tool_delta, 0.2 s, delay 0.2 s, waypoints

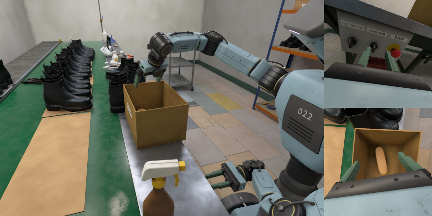R -62 294 811, -30 86 41, 80 -1 60, 110. L 213 616 525, -97 7 -24, -24 -5 97, 41. Camera 1340, 1 47 88, 100 -2 0

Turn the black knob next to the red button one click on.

R500500500501500500500 L483493502506508504500
